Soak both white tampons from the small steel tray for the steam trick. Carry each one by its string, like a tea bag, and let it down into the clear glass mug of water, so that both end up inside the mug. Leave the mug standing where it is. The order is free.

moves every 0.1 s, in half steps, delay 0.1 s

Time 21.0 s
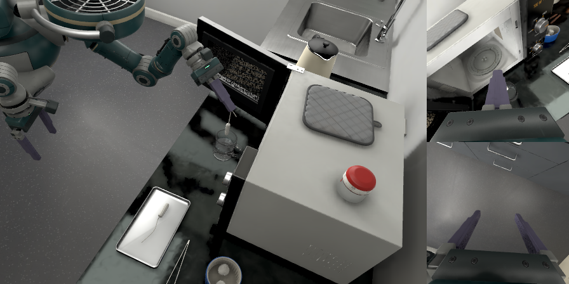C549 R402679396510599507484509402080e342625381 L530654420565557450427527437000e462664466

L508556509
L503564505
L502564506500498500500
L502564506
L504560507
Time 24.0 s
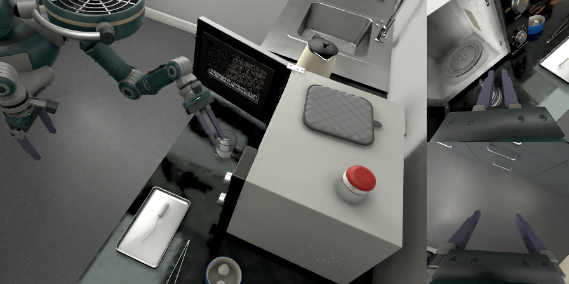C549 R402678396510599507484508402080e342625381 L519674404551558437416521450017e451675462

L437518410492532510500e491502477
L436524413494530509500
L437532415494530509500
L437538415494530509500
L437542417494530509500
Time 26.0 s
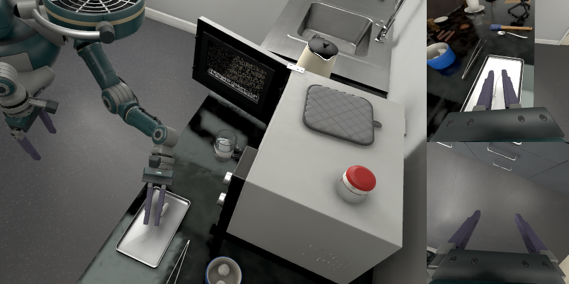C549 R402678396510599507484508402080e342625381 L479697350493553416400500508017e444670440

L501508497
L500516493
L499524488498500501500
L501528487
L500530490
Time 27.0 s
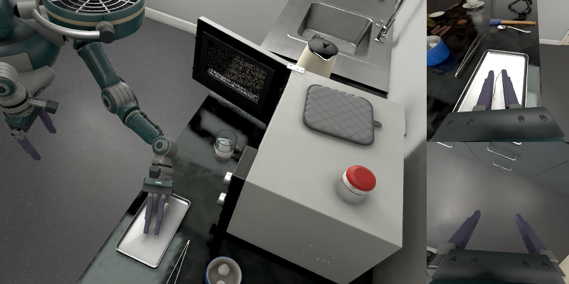C549 R402678396510599507484508402080e342625381 L479705347493552415400500508017e444667438

hold
hold
L498504501502500499483
hold
hold
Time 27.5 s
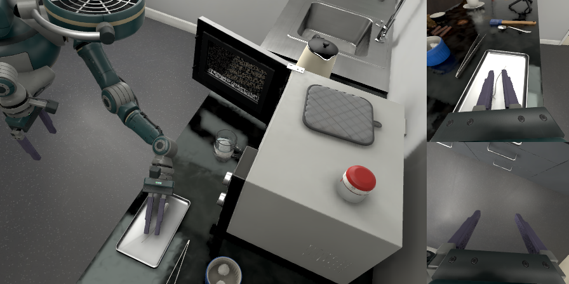C549 R402678396510599507484508402080e342625381 L479705347493552415400500508012e444667438

hold
hold
hold
hold
hold
L499498506
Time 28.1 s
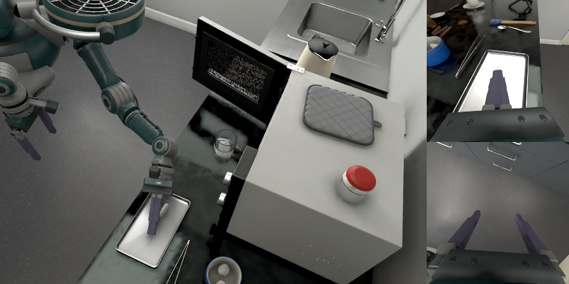C549 R402678396510599507484508402080e342625381 L479705347493552415400500508000e444667438

L501486509
L506468515500498500500
L511450524502494499500
L516438538502492499500
L519430550503490498500
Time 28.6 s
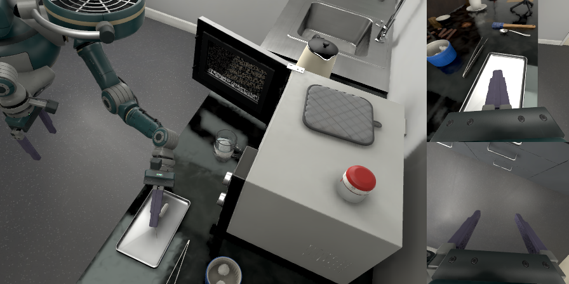C549 R402678396510599507484508402080e342625381 L481697352496553415400501505000e443671442

L524430561502488496500
L529436567502486496500e513516540
L528444566502486496500
L525448558502486496500
L520454547502488496500
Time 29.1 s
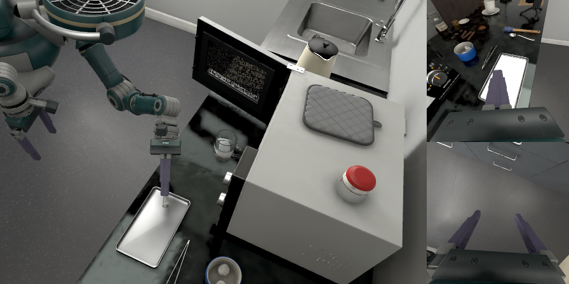C549 R402678396510599507484509402080e342625381 L487681368508555417400504493000e446675450

L515460536502490496500
L510468522502494499500
L507472510502496499500
L501478502500498500500
hold
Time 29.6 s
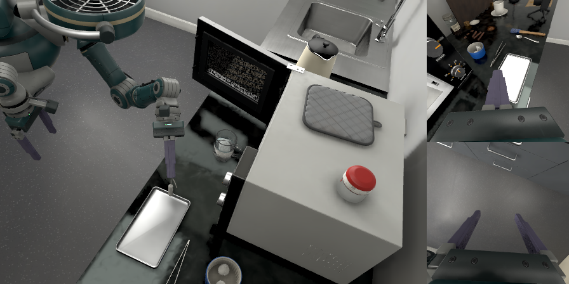C549 R402678396510599507484508402080e342625381 L490673373514556418401506488000e448674451

hold
hold
hold
hold
hold
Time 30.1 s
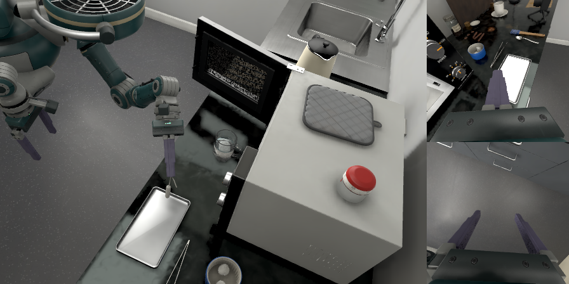C549 R402678396510599507484508402080e342625381 L490673373514555418401506488000e448674451

hold
hold
L508494509502496499500
L519486521502492496500
L534474535502486496500
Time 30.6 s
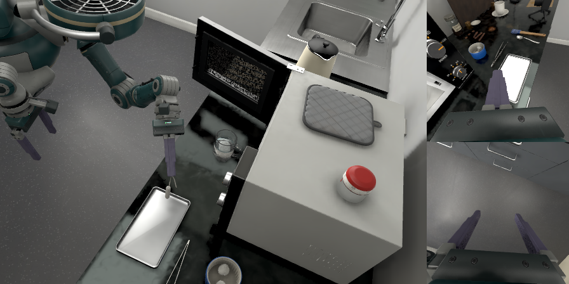C549 R402678396510599507484508402080e342625381 L491671375516556419401507485000e449673451

L541466547504482495500
L552456559505478494500
L561450568506474491500
L568450575506472491500
L568452575506472491500
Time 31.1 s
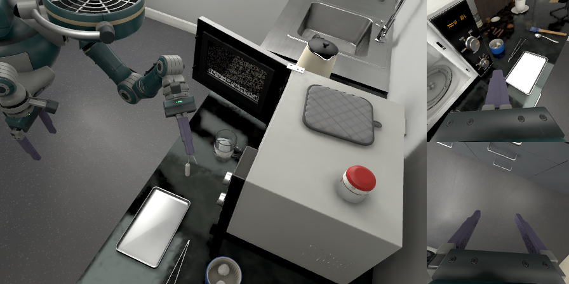C549 R402678396510599507484509402080e342625381 L505661389535557426407514467000e455669454

L567456578506472491500e532474526
L569464581506470491500e527478530
L569474584506468491500e521484531
L567484580506470491500
L559496573506474491500
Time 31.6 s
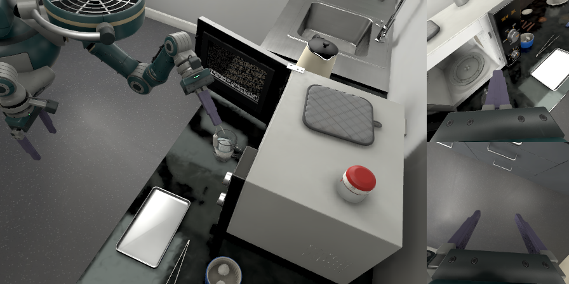C549 R402678396510599507484509402080e342625381 L522653409556557440419523445000e461664461

L549506561504478492500
L536520546504482495500
L524528532502486496500
L512542514
L501552502e472534490
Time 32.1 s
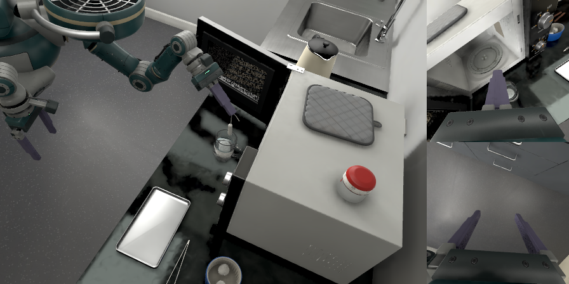C549 R402678396510599507484509402080e342625381 L531658420566556450429527436000e459668465

L497558495e467536486
L496560493e467534494
L494560492
L493558493
L493550493
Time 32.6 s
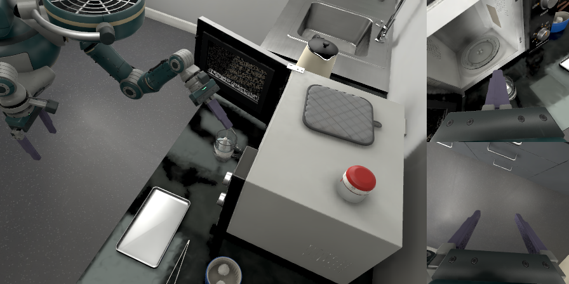C549 R402678396510599507484508402080e342625381 L529672418566556450429527436000e451676464

L496540493
L497528495
L498518497
L499510498
hold
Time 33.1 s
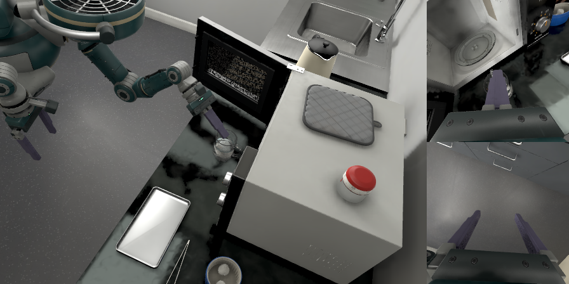C549 R402678396510599507484508402080e342625381 L529679417566556450429527436000e447679464

hold
hold
hold
hold
hold
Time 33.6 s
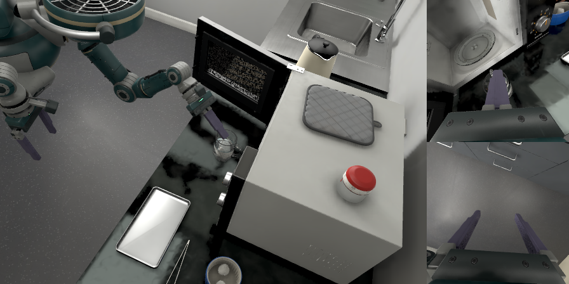C549 R402678396510599507484508402080e342625381 L529679417566556450429527436000e447679464

hold
L500500500500500500517
hold
hold
hold
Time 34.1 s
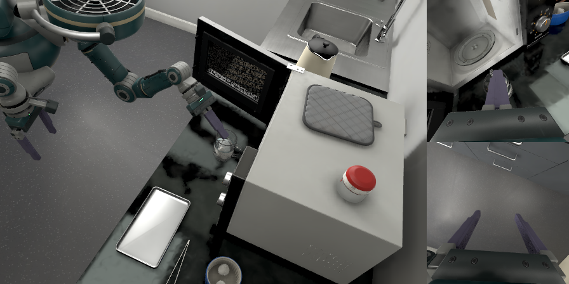C549 R402678396510599507484508402080e342625381 L529679417566556450429527436000e447679464

hold
hold
hold
hold
L499496503
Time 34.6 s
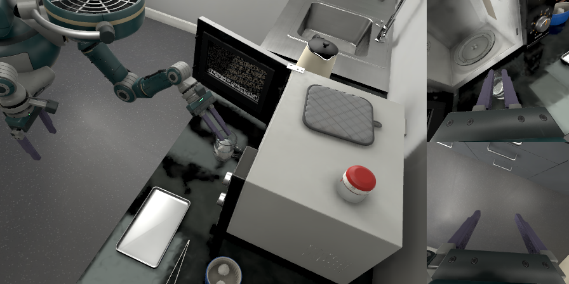C549 R402678396510599507484508402080e342625381 L529679417566556450429527436017e447679464

L498488504
L492480510
L486472515
L476466526501500502540
L470460535501500502540e505498518
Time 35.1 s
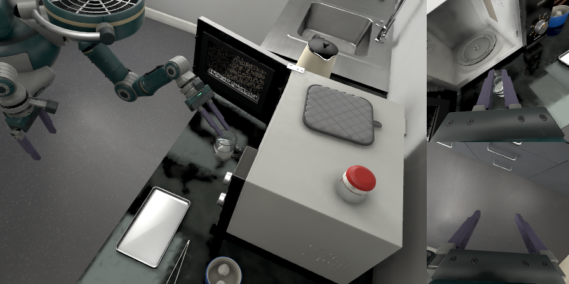C549 R402678396510599507484508402080e342625381 L526674420566556450429527436017e448678465

L467460540500500500540e503500522
L464466539500500500540
L468476534500500500540
L475484527500500500540
L485490517500500500540
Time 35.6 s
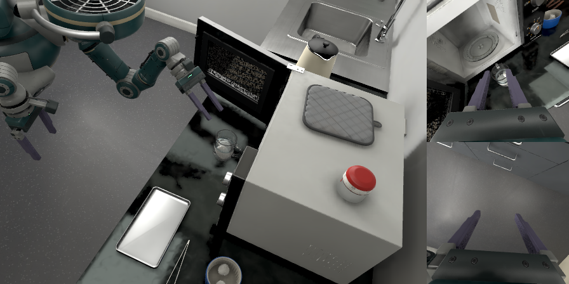C549 R402678396510599507484509402080e342625381 L518666429567556450429528435045e448679469

L493496507501500502535
hold
hold
hold
hold
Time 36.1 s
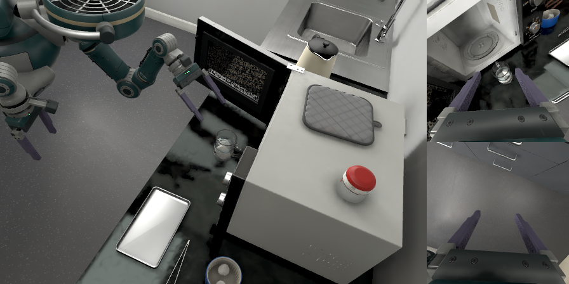C549 R402678396510599507484508402080e342625381 L517666430566556451429527436080e449679469

hold
hold
hold
hold
hold
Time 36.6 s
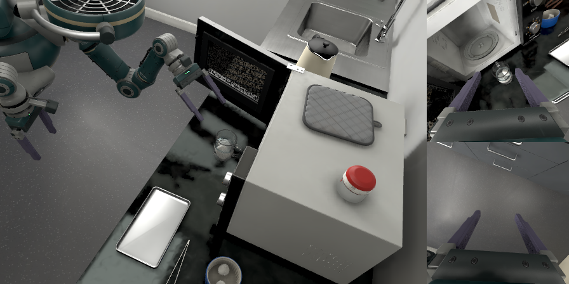C549 R402678396510599507484508402080e342625381 L517666430566556451429527436080e449679469

hold
hold
hold
hold
hold
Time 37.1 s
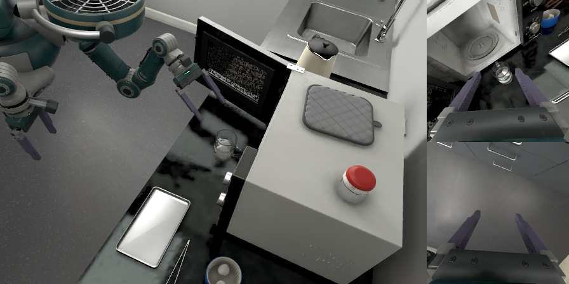C549 R402678396510599507484508402080e342625381 L517666430566556451429527436080e449679469

hold
hold
hold
hold
hold
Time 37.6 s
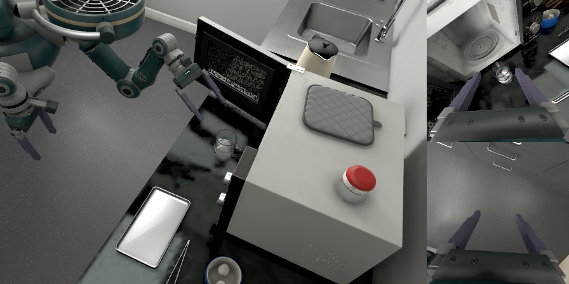C549 R402678396510599507484508402080e342625381 L517666430566556451429527436080e449679469

done
